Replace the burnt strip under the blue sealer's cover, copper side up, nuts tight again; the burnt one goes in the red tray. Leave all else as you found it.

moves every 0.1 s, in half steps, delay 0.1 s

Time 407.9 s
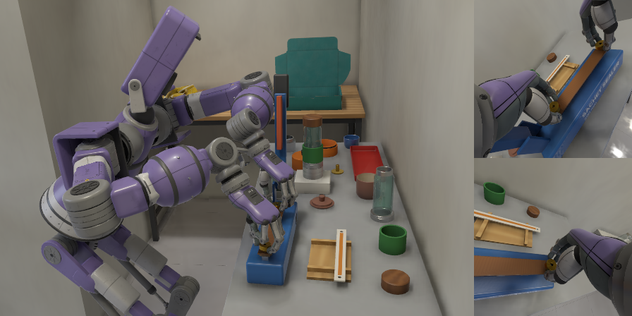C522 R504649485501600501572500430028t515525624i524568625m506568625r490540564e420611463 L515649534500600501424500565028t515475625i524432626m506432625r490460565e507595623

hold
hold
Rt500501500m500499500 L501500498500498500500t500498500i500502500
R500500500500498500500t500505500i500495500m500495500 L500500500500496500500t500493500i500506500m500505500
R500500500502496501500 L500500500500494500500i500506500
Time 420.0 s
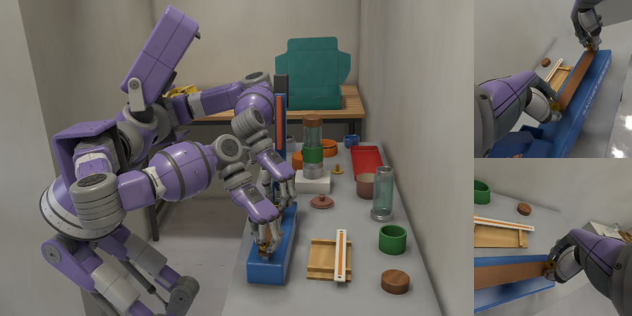C522 R504649485500600500567500426023t515527625i523565625m507565626r490540566e423608464 L515649534500600500428500570022t515472625i524436626m507435626r490460566e508596627

R501500498500478500500i500496500 L500500500500476500500t500496499i500501500m500502499
R500500500500466500500i500495500 L498500499502466501500t500489498i499502499m500503498
R497502501500438500500t500505499i500498499m500498499 L498500499502440501500t501485497i499503499m499506498r500500497e488482444
R497502501500410500500t501509498i499495498m499495498r500500499 L500500500500410500500t502486497i499505499m499507498
R498500499501400498500t501514497i499493498m499493498r500500497 L501500498501398498500i499505498m499507497r500500497
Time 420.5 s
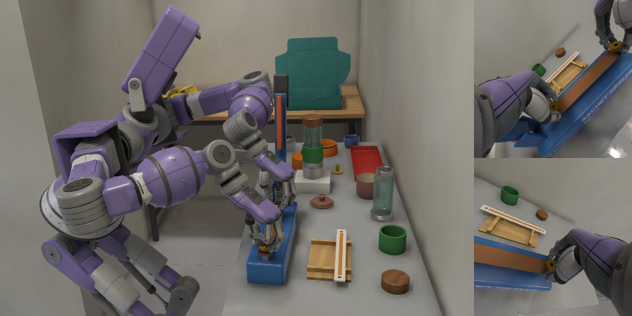C522 R504650485499600500590501457022t515527624i524564626m507563625r490540566e416609462 L515650534499600500407499537020t514471625i524437626m506436626r490460564e507594620

R500500500503398499500t501513496i499491497m499492497 L501500498501398498500t503485496i499507498m500508497r500500497e472496407
R500498500502400501500i499490497r500500497 L500500500503402499500t503483495m500509496e466494413
R500498500500404500500t500512497r500500497 L500500500502404501500i499507498m500508497r500500497e466502422
R500498500501402498500 L500500500500402500500r500499497
R498498499503398499500r500500497 L500500500501400498500e464520430
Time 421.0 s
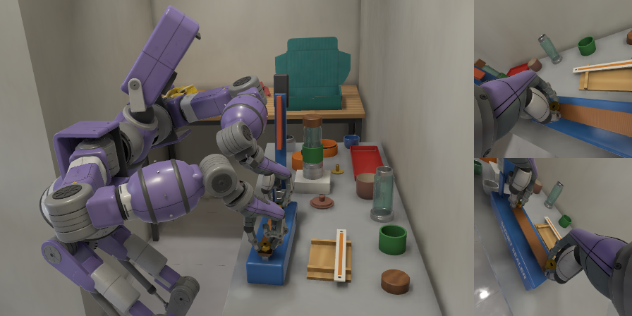C522 R504650485499600499589501546019t516529624i525563626m506562625r490540561e411611461 L515649534499600500415499447019t514471625i524438626m506436626r490460560e500593597

R498498499503422499500 L500500500501424498500e469508448
R497498501500464500500r500501497 L498500499500466500500r500499498
R497498501
Rt500510497i498491497 L498500499500500500500t503489497i499505498m500507497
Rt500512497r500501499 Lt502489497r500499499
